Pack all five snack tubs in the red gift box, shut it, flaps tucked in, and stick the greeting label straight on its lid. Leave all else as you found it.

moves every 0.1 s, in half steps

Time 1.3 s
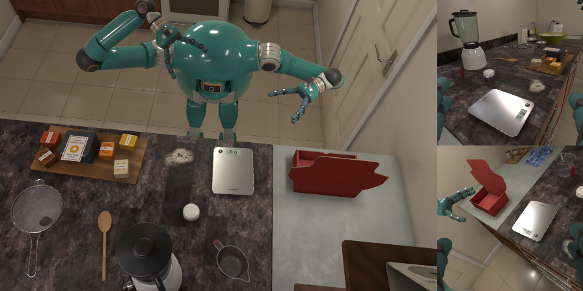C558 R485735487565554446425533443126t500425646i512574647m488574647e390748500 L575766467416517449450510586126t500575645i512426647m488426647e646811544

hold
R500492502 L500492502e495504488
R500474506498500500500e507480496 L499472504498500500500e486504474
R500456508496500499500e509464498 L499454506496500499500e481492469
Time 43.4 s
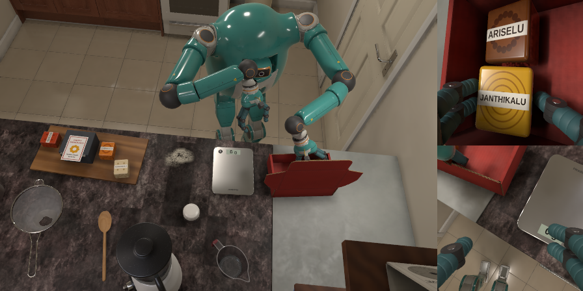C558 R551790462521591463413500451084t500449646i512550647m488550647e469760468 L615819429549581467414550492059t500535645i512459647m488459647e640767500

Lt500514501
Lt500515501
Lt500516501
Lt500517501
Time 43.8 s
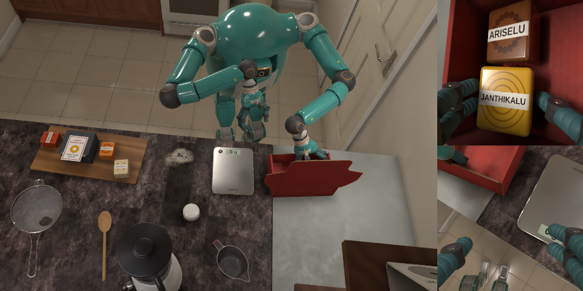C558 R551790462521591463413500451084t500449646i512550647m488550647e469760468 L615819429549581467414550492061t500537645i512459647m488459647e640767500

Lt500517500
Lt500518500
hold
L496504501t500518500
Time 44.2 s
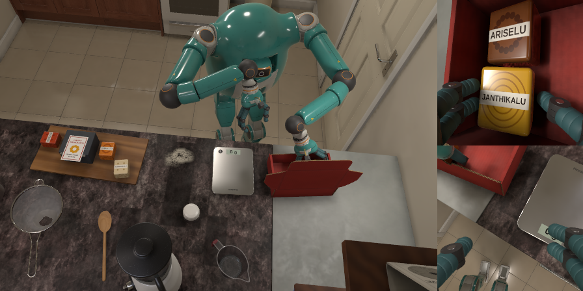C558 R551790462521591463413500451084t500449646i512550647m488550647e469760468 L615819429549581467414550492063t500539645i512458647m488459647e640767500

L496482501
L496454499t500517500
L498422500t500505500i500501500
L499404504500500500500i500492500m500492500e501444502
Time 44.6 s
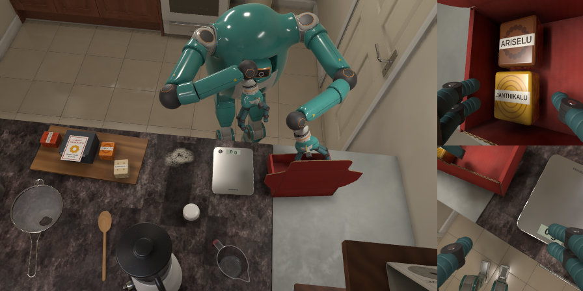C558 R551790461521591463413500451084t500449646i512550647m488550647e469760468 L615809429549581467413549493080t500556645i512459647m488459647e640762500

L496414526500502508500t500496500m500491500e522450512
L491432551498502516500e544462523
L488460575496504524500e563466536
L484478591497506530500t500499500e573478545
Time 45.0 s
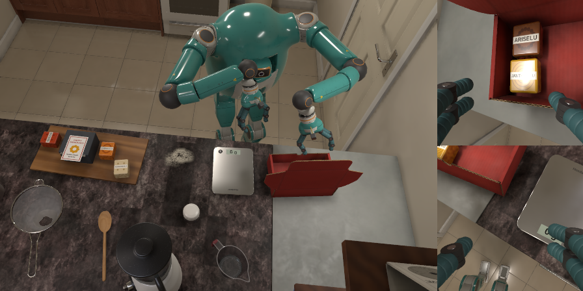C558 R551790461521591463413500451084t500449646i512550647m488550647e469760468 L612794440539585464408539494084t500552645i512451647m488451647e649752505

L481490600498506533500t500499500e575498547
L479494600496506532500e570508550
L480492598496506534500
L481490594498504533500
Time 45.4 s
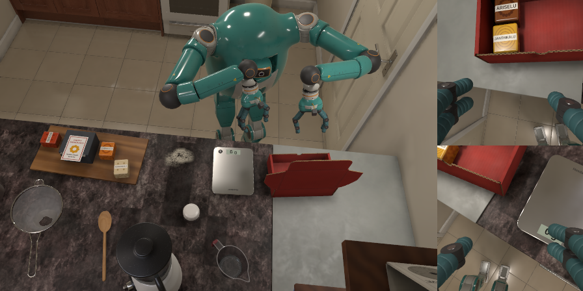C558 R551790461521591463413500451084t500449646i512550647m488550647e469759468 L607791461515590459401516498083t500551645i512451647m488450647e665753516

L486496583499504529500
L488496565499504522500
L491500535499502512500
L495502511
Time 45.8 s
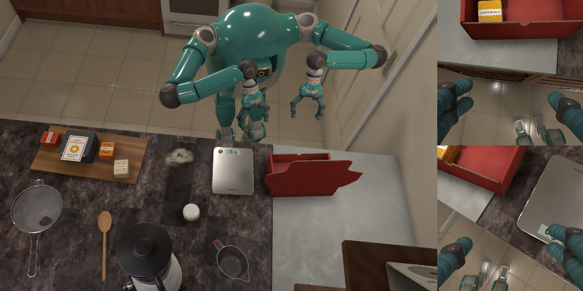C558 R551790462521591463413500451084t500449646i512550647m488550647e469760468 L604790475500590457400500500083t500551645i512451647m488450647e673754524

L498502500502500500500
L500500498
hold
B500498500
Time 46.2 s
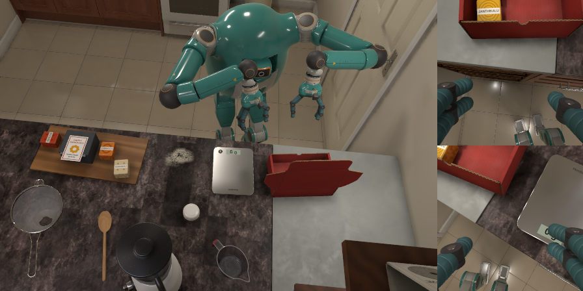C558 R551790461521591463413500451084t500449646i512550647m488550647e469760468 L604790475500591457400500500083t500551645i512451647m488450647e673755524

B499496500
B498494499
B498491499
B497488499
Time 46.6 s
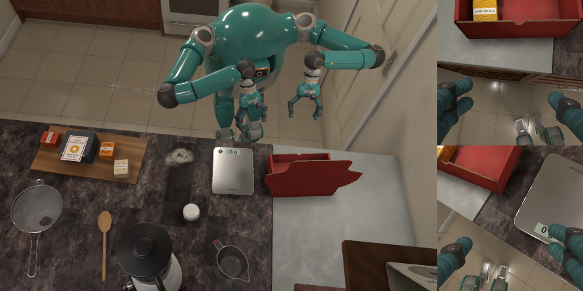C558 R548790461520591463413500451084t500449646i512550647m488550647e466760468 L602790475500591458400500501083t500551645i512451647m488450647e670755524

B497486499
B496484499
B495481499
B495479498
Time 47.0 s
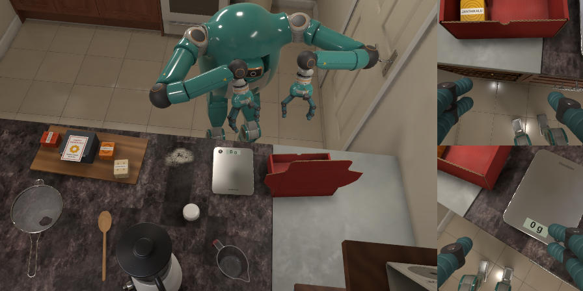C558 R541790461520591463413500451084t500449646i512550647m488550647e459760468 L594790475500591458400500501083t500551645i512451647m488450647e663755524

L498500501 B495477498
B494475498
B493473498
B493472498
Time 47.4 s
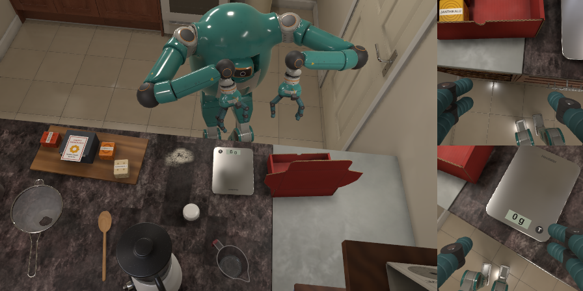C558 R529790461520591463412500452084t500449646i512550647m488550647e447760468 L582790474499591458400500502083t500551645i512451647m488450647e651755522

B493470498
B492468497
B491466497
B491465497
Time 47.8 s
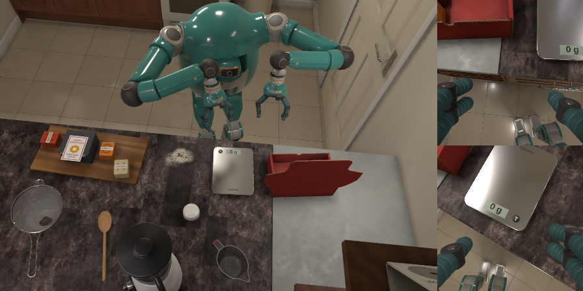C558 R513790461520591463412500452084t500449646i512550647m488550647e431760469 L567791474499591458400500502083t500551645i512451647m488450647e636755521

B491464497
B491463497
B491463497
B491462497
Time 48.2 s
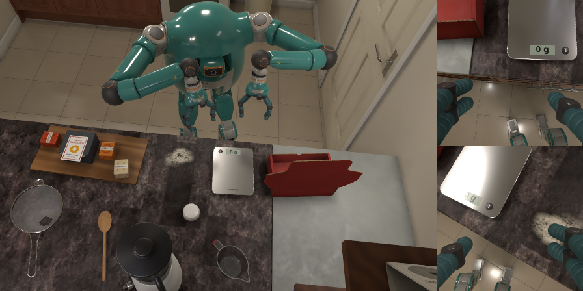C558 R495790461519591462412500453084t500449646i512550647m488550647e414760470 L549790473499591458400500503083t500551645i512451647m488450647e619755520

B491461497
B491461497
B490461497
B490461497
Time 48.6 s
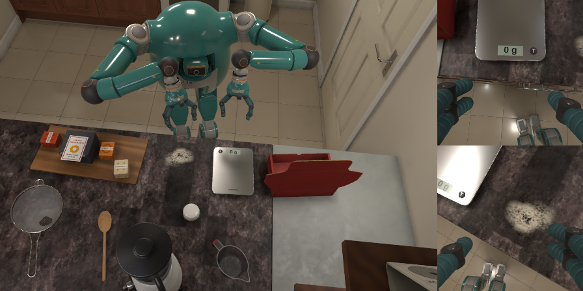C558 R476790461519591462411500454084t500449646i512550647m488550647e395760470 L530790473498591458400500504083t500551645i512451647m488450647e600755519

B490461497
B491461497
B491462497
B491462497
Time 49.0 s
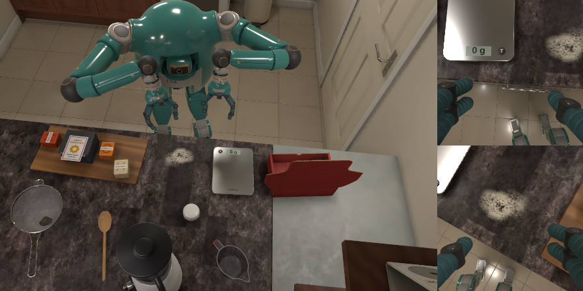C558 R457790461519591462411500455084t500449646i512550647m488550647e376760472 L511790473498591458400500505083t500551645i512451647m488450647e582755518

B491463497
B491464497
B491466498
B492467498
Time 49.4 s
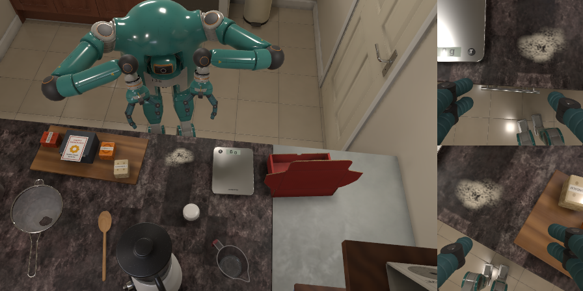C558 R440790462519591462410500456084t500449646i512550647m488550647e359760473 L494790473498591458400500506083t500551645i512451647m488450647e565755518

B492469497
B493470497
B493472498
B494474498
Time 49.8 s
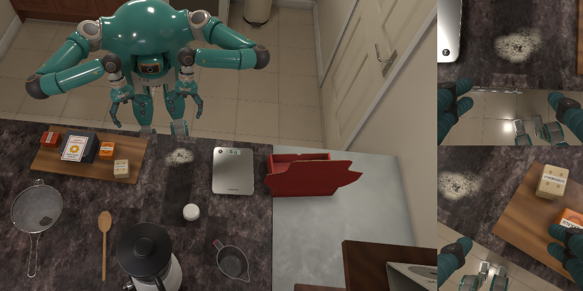C558 R425790462518591462410500456084t500449646i512550647m488550647e345760474 L480790473497591458400500507083t500551645i512451647m488450647e551755517

B494476498
B495478498
B495480499
B496482499
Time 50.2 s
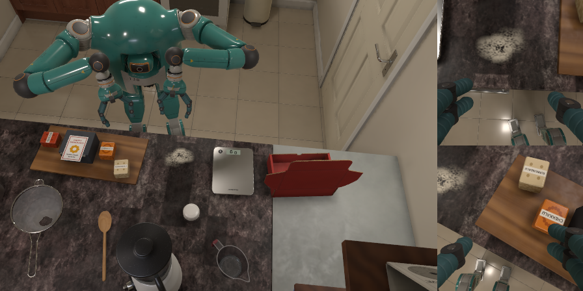C558 R415790463518591462410500457084t500449646i512550647m488550647e334760475 L469790473497591458400500507083t500551645i512451647m488450647e541755517

B496485499
B497488499
B497490499
B498492499
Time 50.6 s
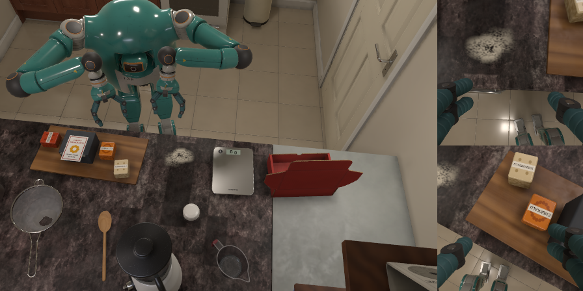C558 R409790463518591462410500457084t500449646i512550647m488550647e328760475 L463790473497591458400500508083t500551645i512451647m488450647e535755517

B499495500
B500497500
hold
hold
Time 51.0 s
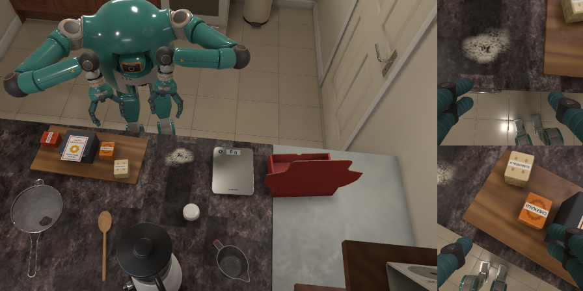C558 R407790463518591462410500457084t500449646i512550647m488550647e326760475 L461790473497591458400500508083t500551645i512451647m488450647e533755517

hold
R476504498500490500500t500504500i500496500m500496500 L487504486500498500500t500496500i500503500m500504500
R448508495500478500500t500505500i500497500m500497500 L470508470500496500500i500501500m500502500
R424512491500470500500t500504500m500497500 L455512456498494500500t500497500i500502500m500502500
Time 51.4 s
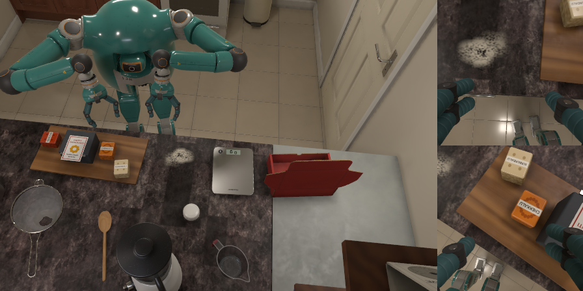C558 R400792462522591464415500448078t500452646i512547647m488547647e318761479 L457792469498591458400500506079t500548645i512452647m488452647e530755514

R414514491501464502500t500502500i500498500m500498500 L447512448498494500500t500498500i500502500m500502500
R412514490501462502500t500506500i500495500m500495500 L444514445498494500500t500494500i500505500m500505500
R412512490500462502500t500499500i500499500m500499500 L444516443498492500500t500501500i500501500m500501500
R410514490500460502500t500503500i500496500m500496500 L444516443498492500500t500496500i500504500m500504500
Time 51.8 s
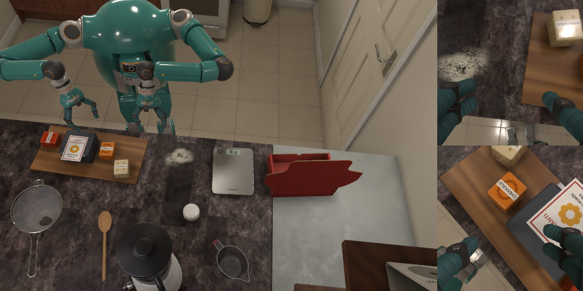C558 R380795461529591472433499426072t500455646i512544647m488544647e296760497 L445795456500590457400501500073t500546645i512455647m488455647e516758503

R410514490501460502500t500497500i500502500m500502500 L444516443498492501500t500502500i500499500m500499500
R412514490501462502500 L444514443496494501500
R414514491500462502500i500502500e468446581 L444514443496494499500e434498473
R412514490500460502500m500501500e479442569 L444516443498492500500e430498474
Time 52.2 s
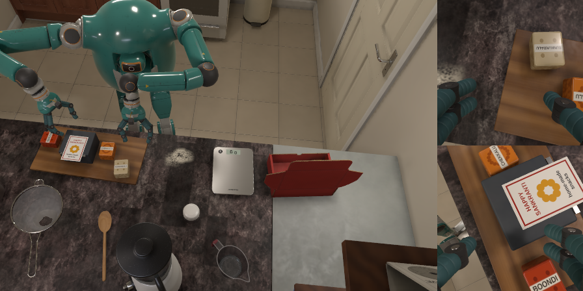C558 R361798459535592483457499410075t500453646i512546647m488546647e285751517 L432798443503590456400501494075t500546645i512455647m488455647e501759496

R412512489500460502500 L444514443498492501500e429502478
R414514489500460502500 L444516443498494501500e428504482
R416514491500462502500 L448512446498494500500
R425514494501468502500 L455512456498494500500
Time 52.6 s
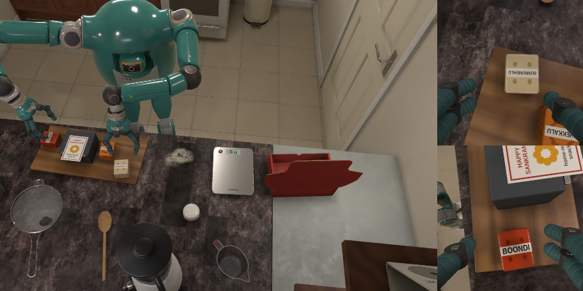C558 R342801457538592494484500401076t500453646i512546647m488546647e284742526 L421801431505590456401500489075t500547645i512454647m488455647e485759492

R440510493500474502500 L467510467498496501500
R466506496500484502500 L482506481498498501500
hold
hold
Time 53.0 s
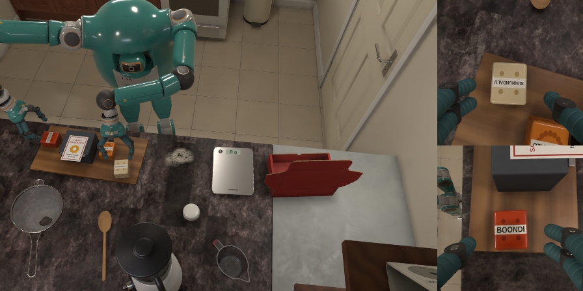C558 R336802456538593498494500400076t500453646i512546647m488546647e284742526 L417802428506589455401500488075t500547645i512454647m488455647e478760491

hold
R506526500t500504500i500496500m500496500 L502522492t500496500i500503500m500504500
R510552500i500495500m500495500 L504542484i500504500
R511564499t500504500i500496500 L502552484t500496500
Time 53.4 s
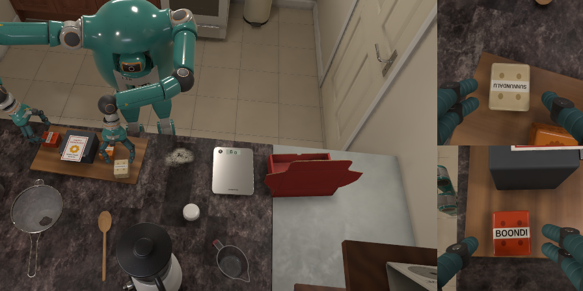C558 R337810456538593498494500400069t500456646i512542647m488542647e283744525 L418809426506589455401500487069t500544645i512457647m488457647e478763491

R511558499500502500500t500501500i500499500m500499500 L501548486t500496500m500502500
R510554500t500505499i500496500m500496500 L503546488t500499500i500502500
R508546500t500501500i500498500m500498500 L502540490t500496500i500503500m500503500
R504528499t500506500i500495500m500495500 L499526496t500501500i500501500m500501500
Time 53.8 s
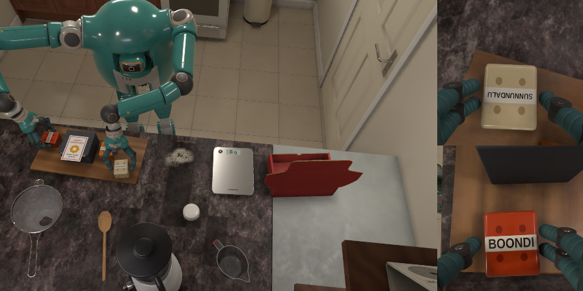C558 R339820456538593498493500400064t500459646i512540647m488540647e282751523 L418818423506589455401500488064t500540645i512459647m488459647e477768491

Rt500499500i500501500m500501500
R500500500
Rt500504500i500496500m500496500 Lt500495500i500504500m500504500
Rt500505500 Lt500495500i500505500m500505500
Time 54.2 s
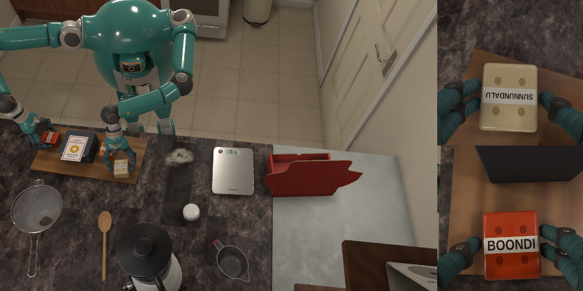C558 R339821456538593497493500400059t500461646i512538647m488538647e282752522 L418818423505589455401500488061t500540646i512461647m488461647e477769491

Rt500505500 Lt500495500m500505500
Rt500505500i500495500m500495500 Lt500495500i500505500m500505500
Rt500505500i500495500m500495500 Lt500495500i500505500m500505500
Rt500501500i500499500m500499500 Lt500499500i500506500m500505500
Rt500505499i500496499m500497499 Lt500497499i500502499m500502499
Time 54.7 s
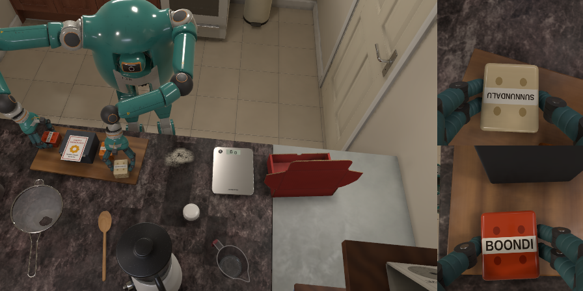C558 R339821456538593497493500400053t500464646i512534647m488534647e282752522 L418818423505589455401500488053t500536646i512466647m488466647e477769491

Rt500510498i500493499m500493499 Lt500492499i500505499m500505499
Rt500512497i500491498m500491498 Lt500487497i500507498m500507498
Lm500508499
Rt500512497i500490498m500490498 Lt500488497i500509498m500509498
Rt500512498
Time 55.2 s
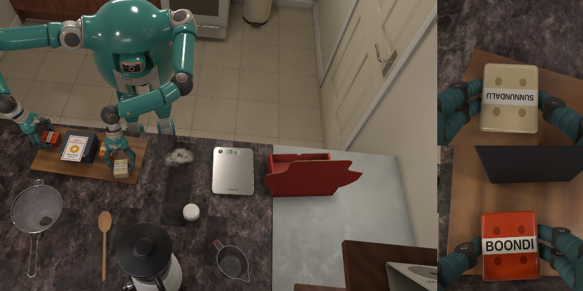C558 R339821456538593497493500400051t500465645i512534647m488534646e282752522 L418818423505589455401500488051t500534645i512466647m488466647e477769491

Rm500491499 Lt500489498
hold
hold
R500470500 L500480502e502482499
R500438500 L500458506e504470499
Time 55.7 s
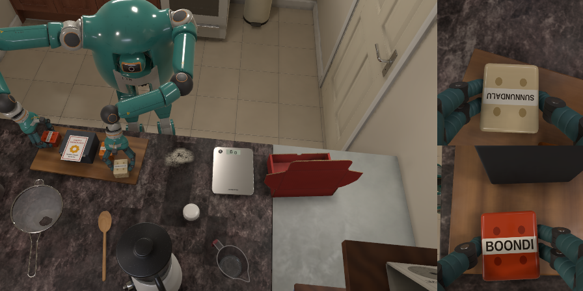C558 R339818456538593497493500400051t500465645i512534647m488534647e283750523 L418817423505589455401500488051t500534645i512466646m488466646e477768491

R501414502 L501438511e506464500
R505404503500502500500 L504430516e510462500
R528416505500512500500 L518436529500502500500
R554436507500522500500 L533446543500506500500
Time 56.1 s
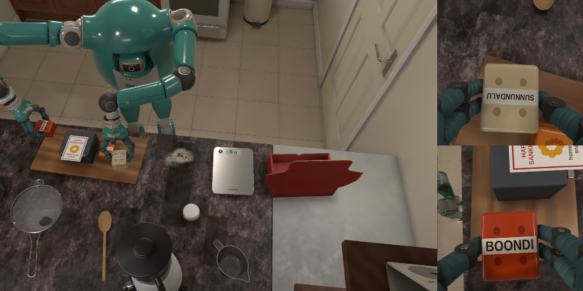C558 R342799456537593495489500401051t500465645i512534647m488534647e284743525 L419802427505589454401500488051t500534645i512466646m488466646e481760491

R574464510500530498500 L547466553502506500500
R582484510499536496500 L554480557502506499500
R584492511499538496500 L555488559504506499500
R582494510500536498500 L553490559504506501500e573494522
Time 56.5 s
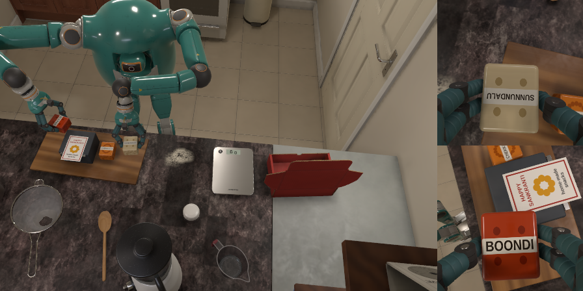C558 R359794458536592485464499407051t500465645i512534647m488534647e284748519 L431797440503589455400500493051t500534645i512466646m488466646e496759494

R584494511500536498500 L555488559502506500500
R584494511500538498500 L555488559502506500500
R584494511501538496500 L555490561502506500500
R584494511499538496500 L553488559502506499500
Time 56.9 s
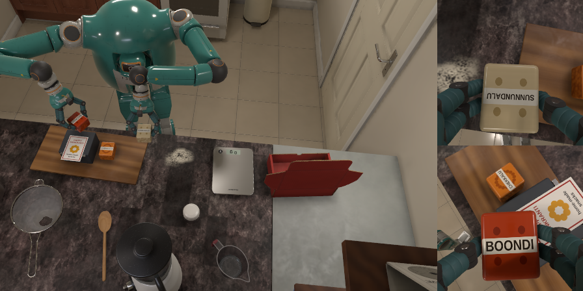C558 R377793460532592475440499420051t500465645i512534647m488534647e292757503 L443794453500590456400500498051t500534645i512466646m488466646e512758501

R584494511499538498500 L553488559504508499500
R586494511500538498500 L555488559504508501500
R586494511500536498500 L555488559502506500500
R582494510500536498500 L552488558502506499500e556488547
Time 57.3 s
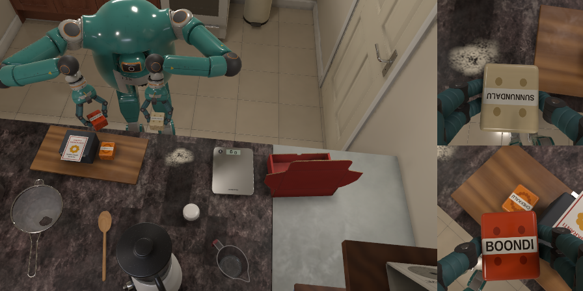C558 R396791463525591466420499440051t500465645i512534647m488534647e310761484 L455792466498590457400500504051t500534645i512466646m488466646e526757510

R570494509500532498500 L544490548502506499500e547486545
R554494507500526498500 L533494535e535490535
R530496503 L516496518
R510500500500504500500
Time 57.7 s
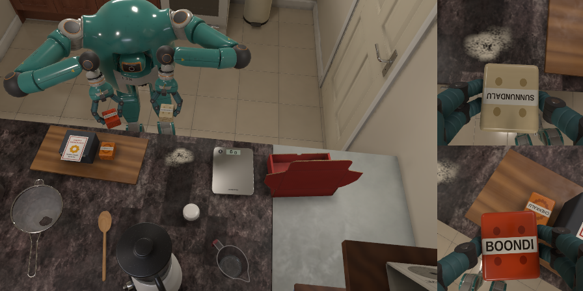C558 R408790464519591462411500455051t500465645i512534647m488534647e326760475 L462791475497590457400500506051t500534645i512466646m488466646e534755518

L498498500
hold
hold
B500501500
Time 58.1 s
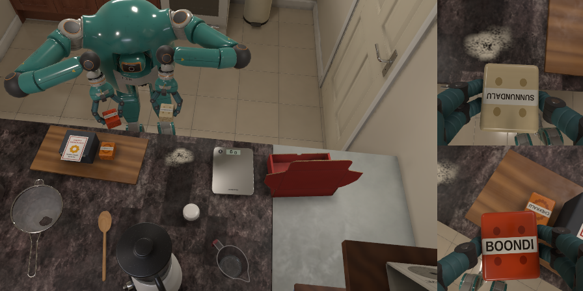C558 R408790464519591462410500456051t500465645i512534647m488534647e326760475 L462790475498591458400500506051t500534645i512466646m488466646e534755518

B500503500
B501506499
B501509499
B501511499
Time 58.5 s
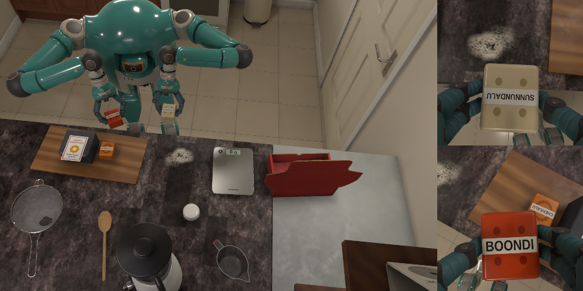C558 R410790464519591462410500456051t500465645i512534647m488534647e329760475 L465790475497591458400500507051t500534645i512466646m488466646e536755517

B502513499
B502515499
R500500500 B502517498
B502519498
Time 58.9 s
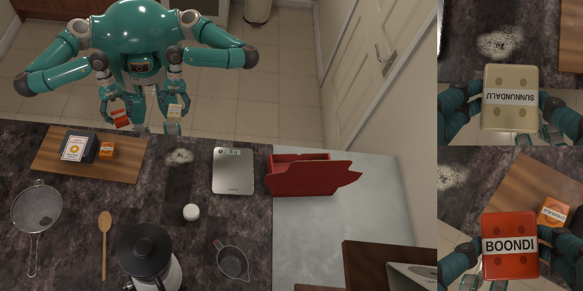C558 R417790465519591462410500456051t500465645i512534647m488534647e335760476 L471790475497591458400500507051t500534645i512466646m488466646e542755517

B502522498
B503524498
B503525497
B503527497
